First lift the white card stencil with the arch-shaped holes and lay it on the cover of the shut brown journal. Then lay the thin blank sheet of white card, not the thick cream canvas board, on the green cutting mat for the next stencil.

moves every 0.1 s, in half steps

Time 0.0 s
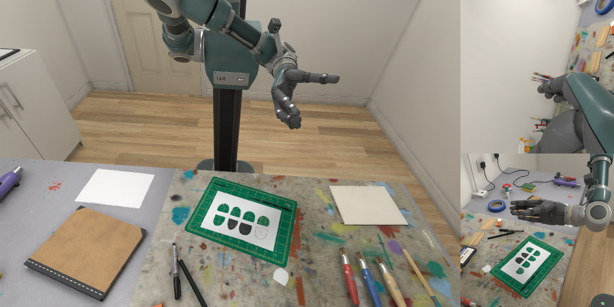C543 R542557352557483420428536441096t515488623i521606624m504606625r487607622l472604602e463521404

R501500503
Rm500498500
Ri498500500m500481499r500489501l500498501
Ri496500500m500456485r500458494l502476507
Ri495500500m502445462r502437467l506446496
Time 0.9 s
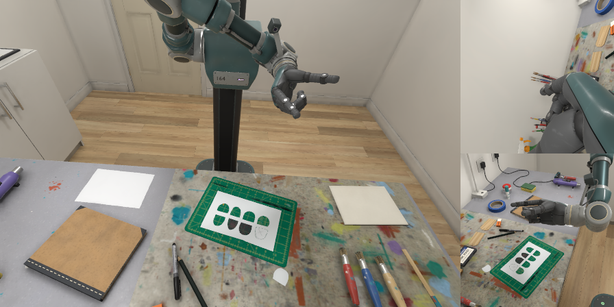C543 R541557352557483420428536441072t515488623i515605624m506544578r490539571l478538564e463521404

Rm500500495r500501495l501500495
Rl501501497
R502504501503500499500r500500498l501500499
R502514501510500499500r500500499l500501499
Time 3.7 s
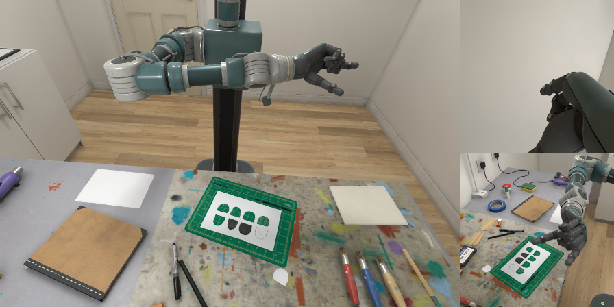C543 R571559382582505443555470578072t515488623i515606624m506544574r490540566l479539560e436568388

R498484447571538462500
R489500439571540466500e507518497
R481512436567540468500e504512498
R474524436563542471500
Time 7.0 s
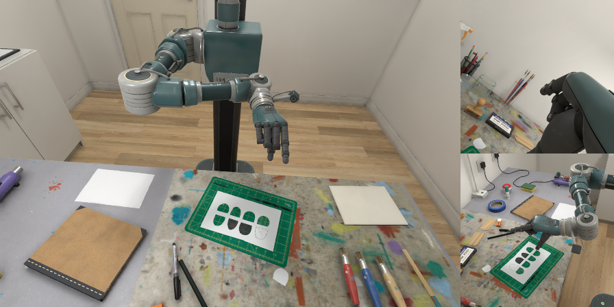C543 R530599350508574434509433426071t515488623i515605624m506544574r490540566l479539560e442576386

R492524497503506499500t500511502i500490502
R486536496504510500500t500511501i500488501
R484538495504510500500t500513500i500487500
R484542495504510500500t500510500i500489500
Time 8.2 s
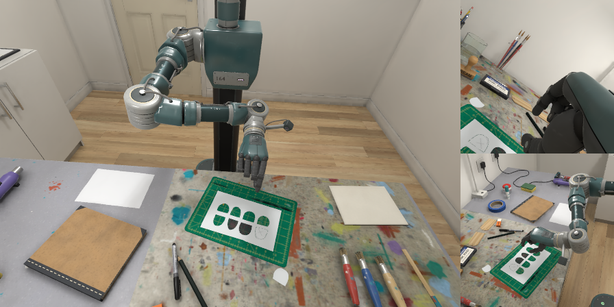C543 R520623347496581441493441420011t516527623i517562624m506544573r490540565l479539559e441589388

R487542494503510499500t500510499i500493499m500500499r500500499l500500499
R486542496504510500500t499496501i498508502m500500501r500500501l500500501
R486542496504510500500i499505501
R484542495504510500500e500518504
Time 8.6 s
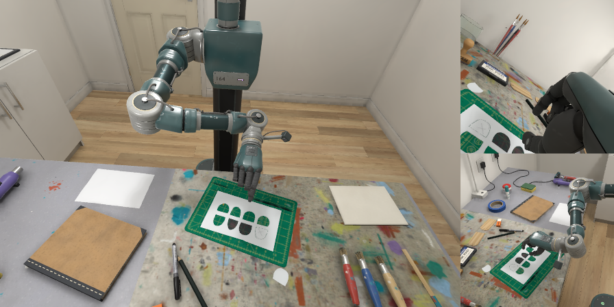C543 R516632345492582444487443419015t515525624i515568625m506544574r490540566l479539560e441594389

R486542496504510500500
R488542497504508500500
R490542496503508499500
R490540496503506499500
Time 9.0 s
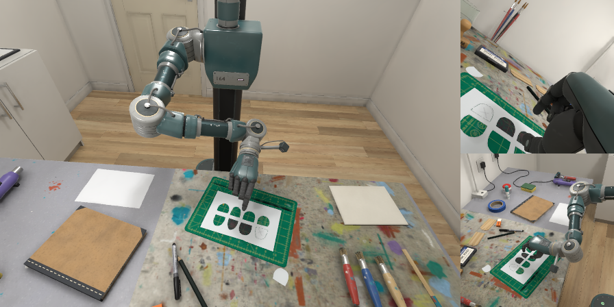C543 R513640344489584446482445418017t515524624i515569625m506544574r490540566l479539560e441599390

R494532499502504501500
R497518501
R502506501500502500500
hold
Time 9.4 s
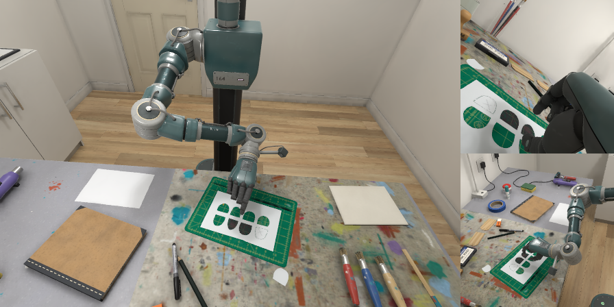C543 R513644344488584447480446418017t515524624i515569625m506544574r490540566l479539560e441601391

hold
hold
R501502503
R502506501
R502510501
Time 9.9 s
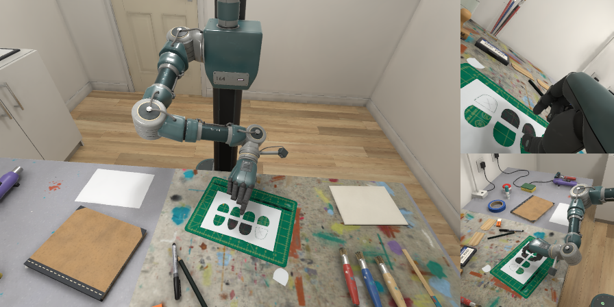C543 R513645344488584447480446418017t515524624i515569625m506544574r490540566l479539560e441602391

R504512500e506500499
R504512500
R504510500
R503510502
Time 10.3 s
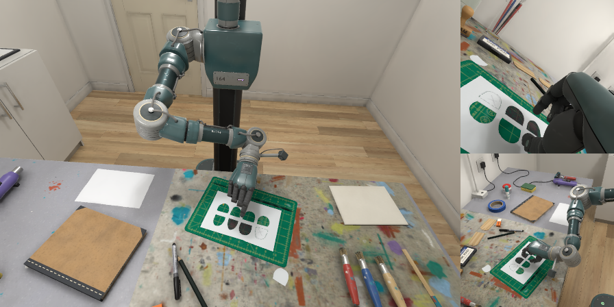C543 R513647344488584447480446418017t515524624i515569625m506544574r490540566l479539560e442602391

R503512502
R502512501
R502512501
R502498501
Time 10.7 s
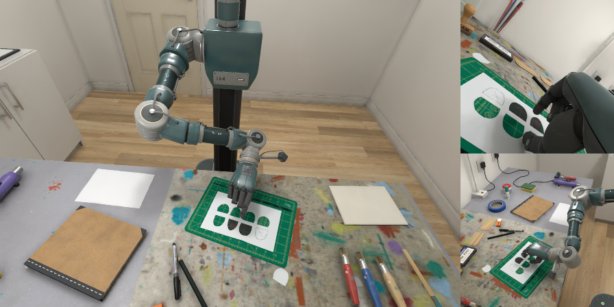C543 R514649344488584447480446418014t515527624i515569625m506544574r490540566l479539560e443604391

hold
R500496500t501497501
hold
Rt500499500
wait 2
R502502501
R500506504
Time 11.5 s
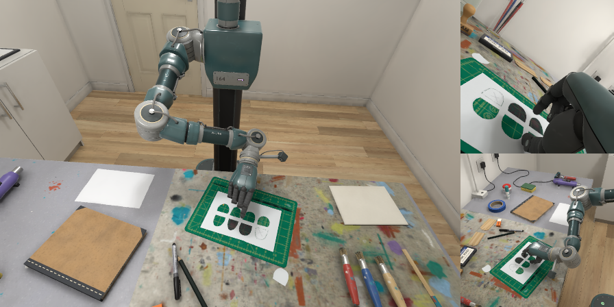C543 R513648344488584447480446418017t515524624i515569625m506544574r490540566l479539560e442603391

R496506518497500501500
R488504538494500501500t500498501
R483502558493500503500
R478502569493500503500t499496501e484510507
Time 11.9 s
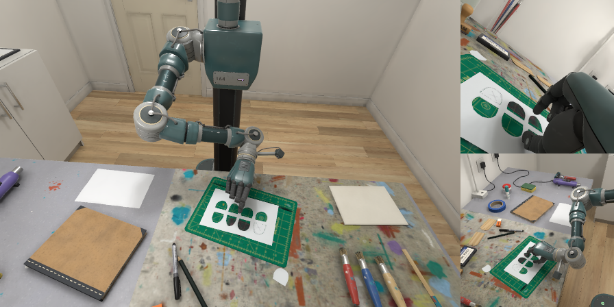C543 R511649349487582445481443420014t516527624i515569625m506544574r490540566l479539560e441605392

R479502565494500501500t499495501e487506506
R482502555496500502500
R485502547496500502500t499494501
R489504548e477568537
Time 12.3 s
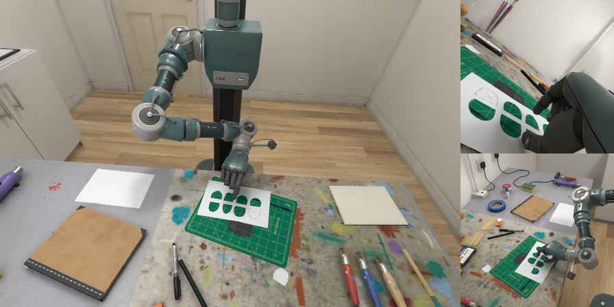C543 R507649360486580442481440422014t516527624i515569625m506544574r490540566l479539560e439607393

R485504562496498502500t498493501e460628583
R475506579496500502500e455654618
R468504586493500503500t498492501e462626618
R470506583491500504500e472592602
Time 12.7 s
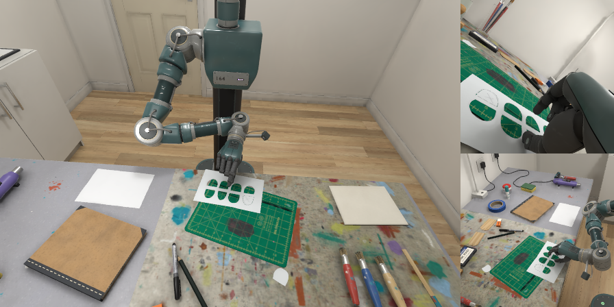C543 R503649374486579440482438424014t515527624i515569625m506544574r490540566l479539560e431631412

R476506572491500504500t498491501e479564583
R482504559492500502500e483544565
R489494540493500503500e491530549
R496478521493500503500t499492501e498522534
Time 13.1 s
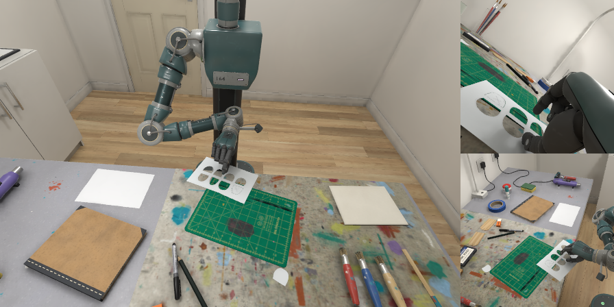C543 R498648385485575435483434427017t515524625i515569625m506544574r490540566l479539560e428641425

R500474507e503514521
R502484501497500501500t500501500
R502496501t501505499
hold
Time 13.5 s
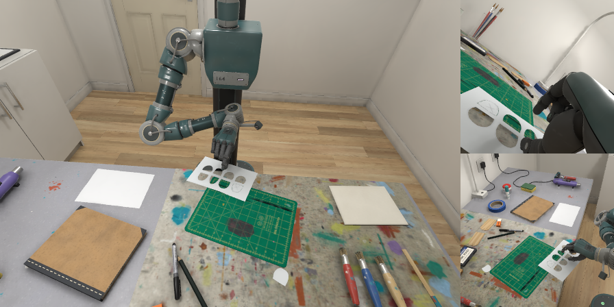C543 R498645385485573434483432429019t514522625i515569625m506544574r490540566l479539560e428643428

Rt501504499
R503500507497502501500
R511500521491504499500e515518521
R518500539483508497500e530534542
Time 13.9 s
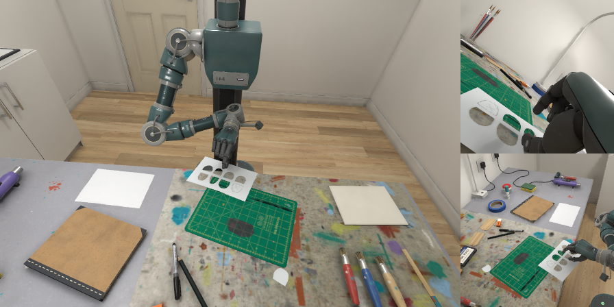C543 R499645388484571432481430431017t515524624i515569625m506544574r490540566l479539560e429644429

R528500557474512496500e543548567
R530506566470516495500e550552583
R528524562468518494500e545548594
R519544545466516493500e532536593
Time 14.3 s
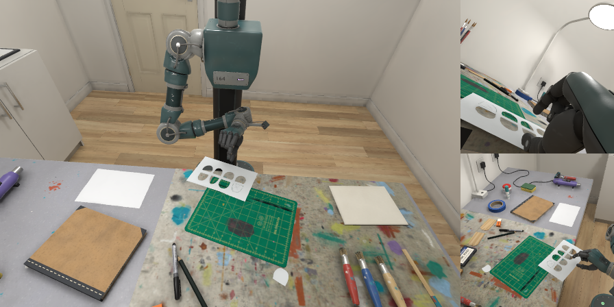C543 R504647399478557421472419449017t515524624i515569625m506544574r490540566l479539560e439654444

R505556515468514494500e516524581
R492556486474512496500t500503500i500496500e506514563
R483536466485508498500t500504500i500495500e499506539
R485512463i500495500e496502526
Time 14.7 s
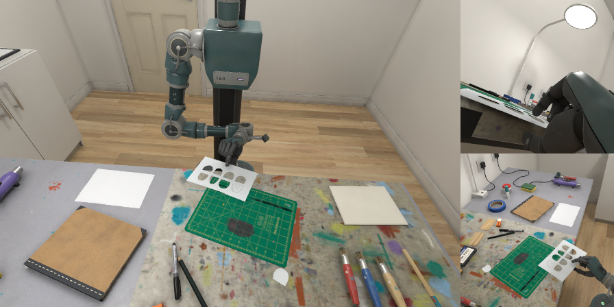C543 R502656396473545415466413465012t515527624i515565626m506543574r490540566l479539560e441657457

R491498476498500499500t500504500i501494500e497502520
R500496493t500503500i501494500e502504520
R503494502t500503500i501494500e505504519
R506492501t500503500i500494500e507504519
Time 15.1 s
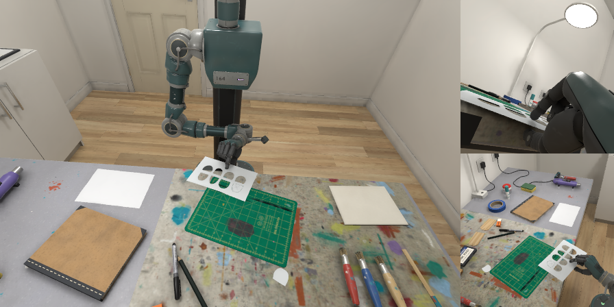C543 R501655394473545415466413465005t515531624i516558626m506543574r490540566l479539560e441658461

R504492500t500504500i500494500e507502519
R504494500t500504500i501494500e507502519
R503494502t500504500i501494499e507502519
R503494502t500504500i501494498e507502516
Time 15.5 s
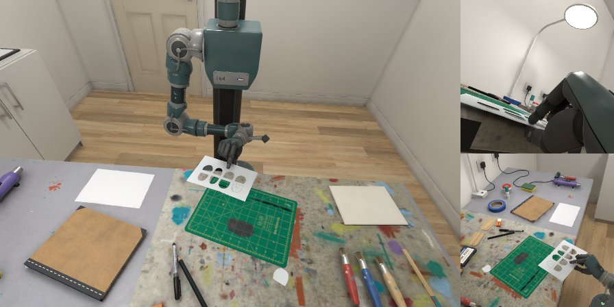C543 R501654394473545415466413465000t515535624i517551626m506543574r490540566l479539560e442658465

R503494502t500504500i501495498e505502510
Rt499505500
R503496499t500506500i500497500
Rt500507499
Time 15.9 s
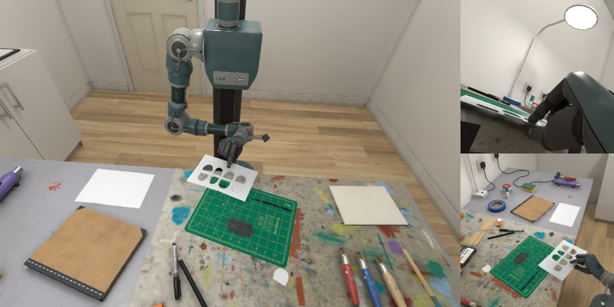C543 R502653394473545415466413465000t515537625i517552625m506544574r490540566l479539560e443659467

Rt500508499
Rt500506499i500499500
Rt501509497i501494498m500500499r500500498l500500499
Rt501510497i501492498m500500497r500500497l501500497
hold
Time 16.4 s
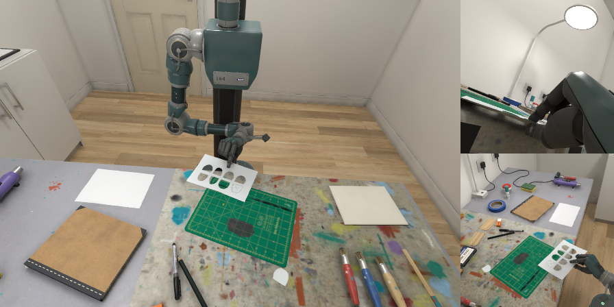C543 R502653394473545415466413465000t514538625i516552626m506544572r490540564l479539558e443659466

R501490498m500500497r500500497l501500497
R497478493504500498500m500500497r500500497
R492460486509500496500m500500497l500501498
R488446478512500496500m500500497r500501498
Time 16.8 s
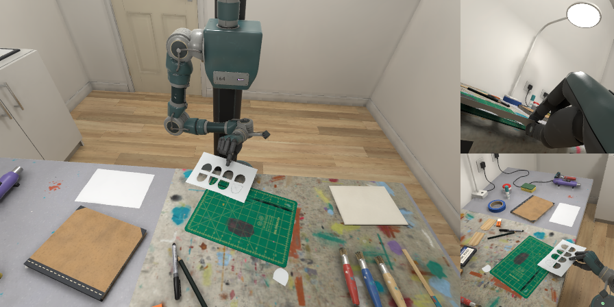C543 R501648392474549417464415461000t514538625i516552626m506544568r490540561l479540555e442659466

R485428472515500495500l500501499
R480414464519500493500l500501499e517500473
R480410464520500491500m500500499r499501499e527500465
R481414467519500493500e536500461
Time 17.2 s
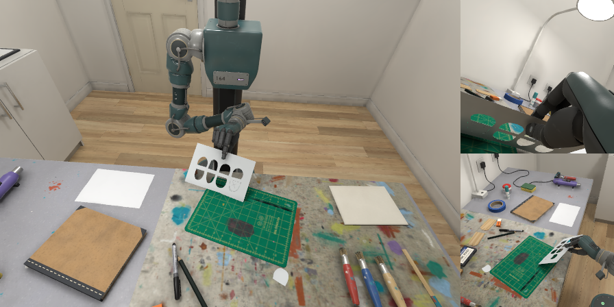C543 R497634386477559423461422452000t514539625i516552626m506544567r490541560l479541554e446659461

R484428473515500495500e538500465
R488444478510502495500e535498470
R493466489507502497500
R498484496
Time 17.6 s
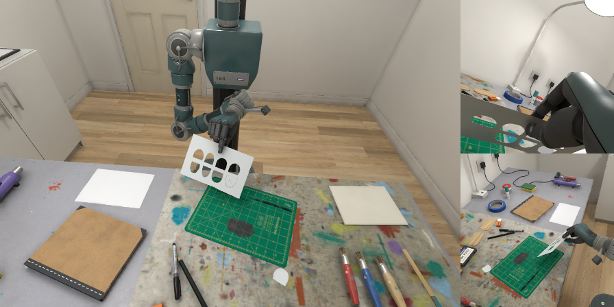C543 R494622381479567428458428445000t514539625i516553626m506544566r490541559l478541554e453658455

hold
R502500501
hold
hold
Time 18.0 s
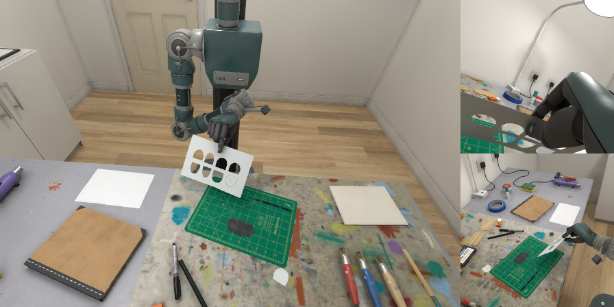C543 R494622381478566428458428446000t514539625i516553626m506544566r490541559l478541554e453658455

hold
hold
hold
hold
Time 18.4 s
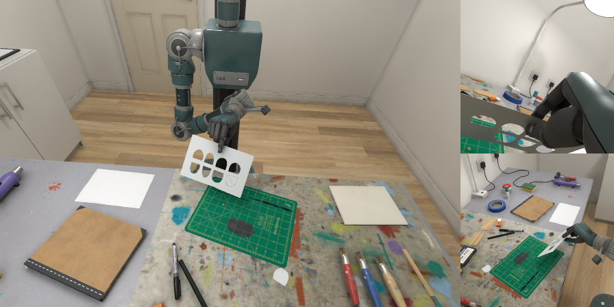C543 R494622381478566428458427446000t514539625i516553626m506544566r490541559l478541554e453658455

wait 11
R487496490
R472492478501498498500
R453488466
R441486459504498498500
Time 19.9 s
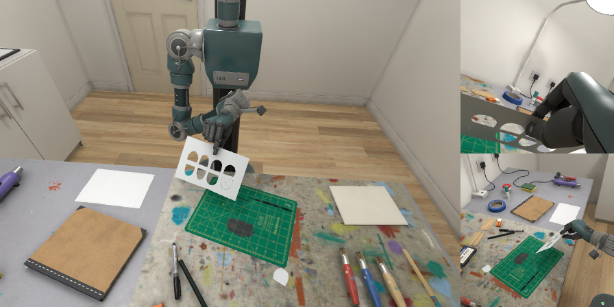C543 R489621377480567429458428445000t514539625i516553626m506544566r490541559l478541554e449658454

R429484447504498498500e447488472
R419480440504498498500e440482468
R412480436504498498500e435480469
R412478436504498498500e437476473
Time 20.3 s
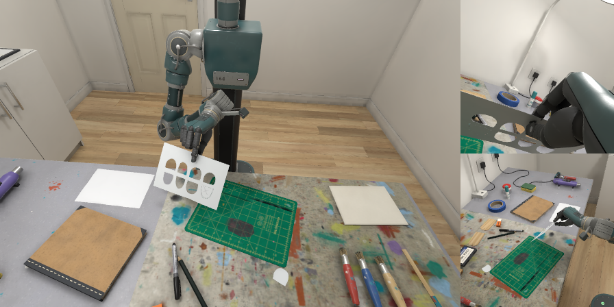C543 R473617365482570430457431442000t514539625i516553626m506544566r490541559l478541554e438655448

R412480436504498498500e436474474
R412480436506498499500e437470477
R411484435e438470483
R412488433504498498500e440468486
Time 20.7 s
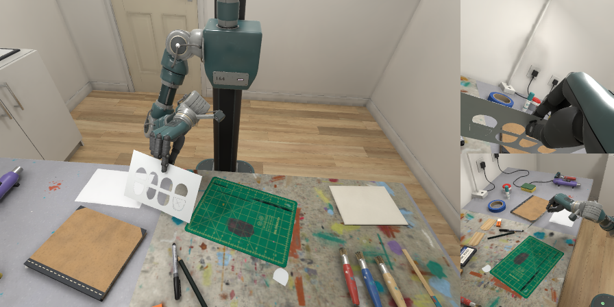C543 R455614352484572433457433439000t514539625i516553626m506544566r490541559l478541554e425649443

R412494433504498498500e441468492
R412496436504498498500e444466491
R412500436504498498500
R411502435504498498500
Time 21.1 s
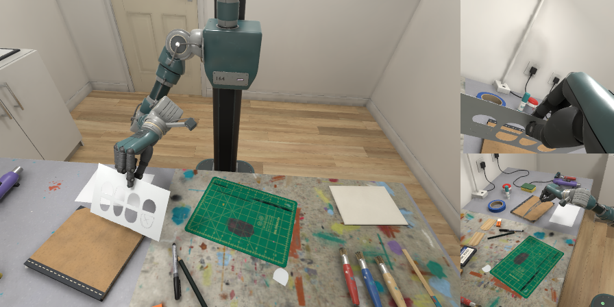C543 R437613339487574435457436436000t514539625i516553626m506544566r490541559l478541554e414643441

R411500435504498498500
R411502435504498498500
R412506436504498498500
R418514439504498498500
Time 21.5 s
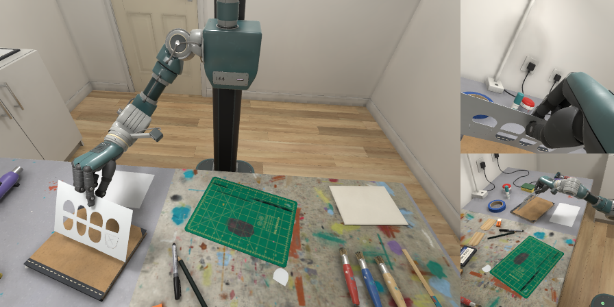C543 R419614325489577437456439434000t514539625i516553626m506544566r490541559l478541554e407636438

R439528455503498499500e477478495
R460540470e488492504
R483548482
R495544492
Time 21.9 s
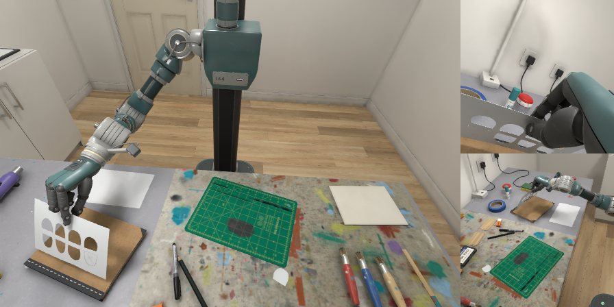C543 R409621318491578438457440432000t514539625i516553626m506544566r490541559l478541554e405634438

R509540515
R516536536
R519538542
R516538538
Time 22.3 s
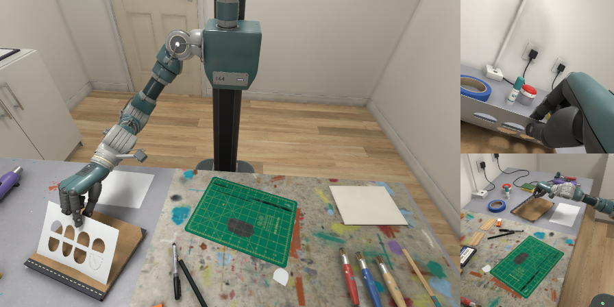C543 R411629323490577437457440433000t514539625i516553626m506544566r490541559l478541554e406638444

R515542533t501505498i501496499m500500502r500500501l501499501
R513544529t501498499i500504500m500500505r500499504l501498503
R506548520506498499500t501494499i499508499m500500506r500500504l500499502
R502550513508498498500t501502499i500502499m500500506r500500504l500500502
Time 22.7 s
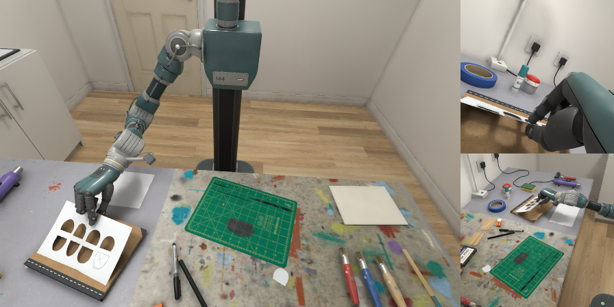C543 R413638328491578438457441432000t515536625i516555626m506543571r490541563l479539556e408642451

R499538509513500494500t500497500i499505499r500500502l500500502
R502522508519502493500t500499500r500500502l501499502
R504504509520500494500t500492500i499508500l500500502e477478484
R504500509520500494500t500498500i500503500r500500501
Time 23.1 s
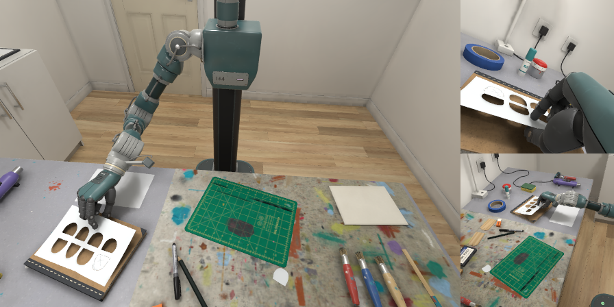C543 R413644330494585447454451426003t515533624i516560625m506544575r490541565l479539558e406641451

R503498511521500492500t500494500i499506500l500500501
R504496512520500494500t500493500i500507500
R507496519512500496500
R510498525i500504500
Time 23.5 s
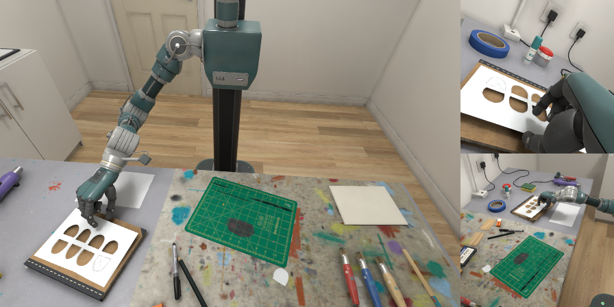C543 R414644332498591458453462420015t515526624i516567625m506544575r490541566l478539559e403638448

R511498528
R511496524
R508496514
R503498507
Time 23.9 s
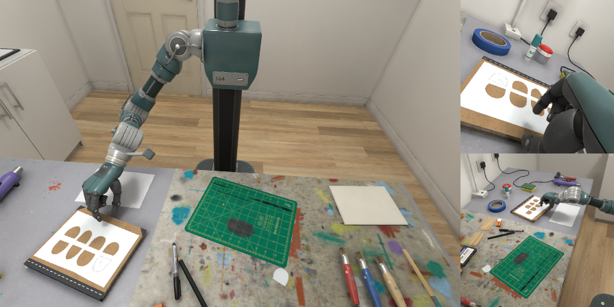C543 R416644337498591458452462420016t515525624i516569625m506544575r490541566l478539559e403638451

hold
hold
hold
R502486508
R503474518
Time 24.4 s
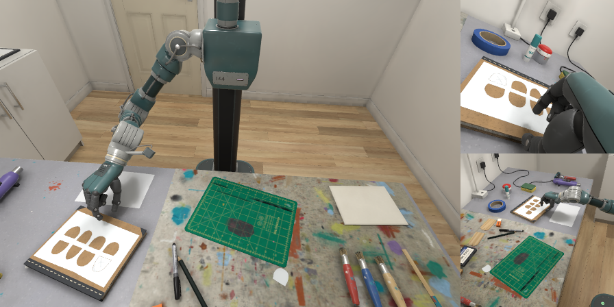C543 R415643337498591458452463420017t515525624i516569625m506544575r490541566l478539559e403638452

R502460534499496502500
R500458549500490504500
R494466560496480510500
R490484565494472513500
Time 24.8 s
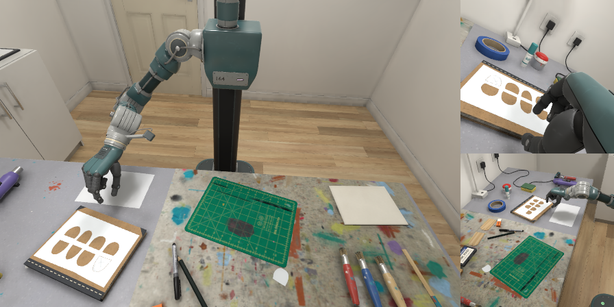C543 R414635347498590456462459417017t515525624i516569625m506544575r490541566l478539559e397634459

R487496567493466515500e439438606
R488502568491464515500
R489512566491464515500
R490524565493466515500
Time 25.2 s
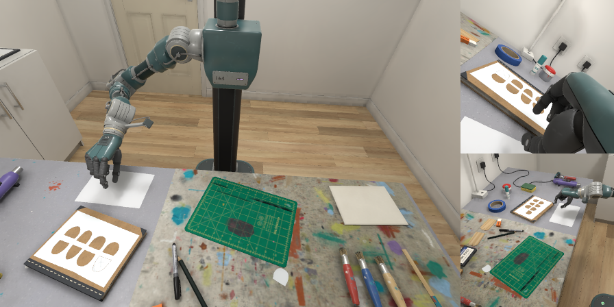C543 R411637361499587450487451414017t515525624i516569625m506544575r490541566l478539559e386622480

R491538553495474511500
R491548544495480508500
R494546532497486505500
R498534522498492503500
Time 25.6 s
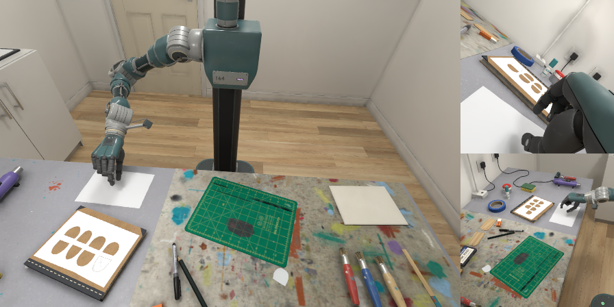C543 R409645369501585448501448415017t515525624i516569625m506544575r490541566l478539559e385615493

R500518512499496502500
hold
R502500501
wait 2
R502500501
R499502502
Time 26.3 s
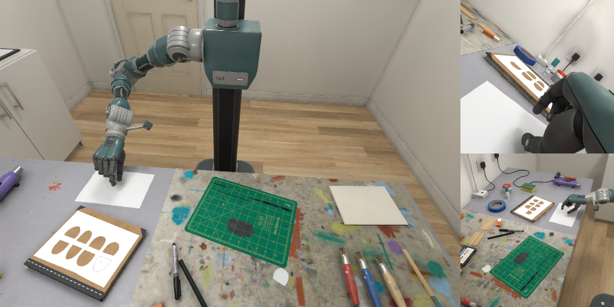C543 R409647369501585447502447415017t515525624i516569625m506544575r490541566l478539559e386615495

R497504501
R496504502
R499506502
R501508503
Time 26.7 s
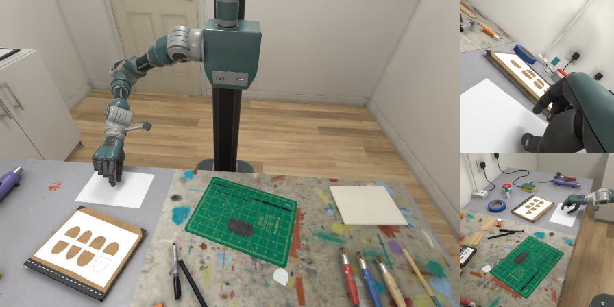C543 R408648370501585448502448415017t515525624i516569625m506544575r490541566l478539559e386615495

R502510501
R502512501
R500512500
R502498501
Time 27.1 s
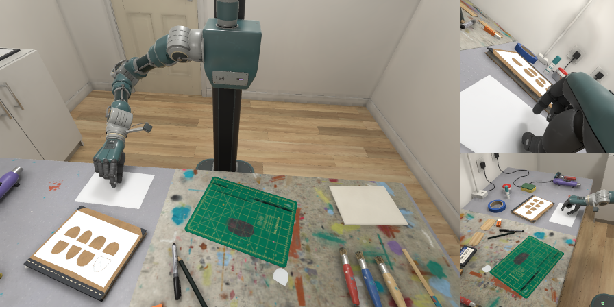C543 R408649370501585447502447415015t515526624i516569625m506544575r490541566l478539559e387616495

hold
Rt500497500
Rt500499500
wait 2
R502502501
R501504503
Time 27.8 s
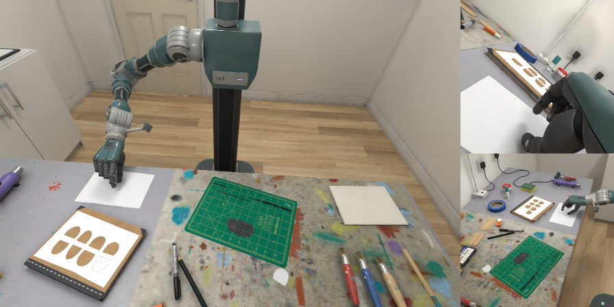C543 R408649370501585447502447415016t515525624i516569625m506544575r490541566l478539559e387616495

R502504515496500500500
R504504531491500499500
R507502549488500500500
R506502558488500500500t500496501
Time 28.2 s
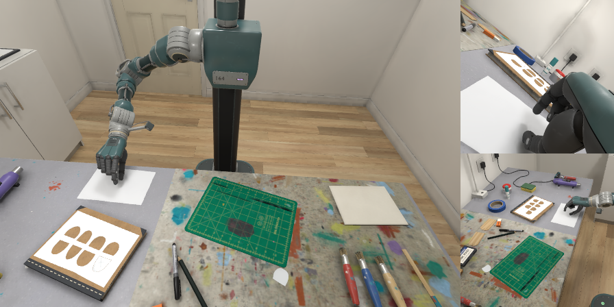C543 R409650375501582443502443418014t515527624i516569625m506544575r490541566l478539559e391618502

R508502564488500500500
R506502563488500500500t499495501
R506502555488500500500t499494501
R503500544488500500500t499494501
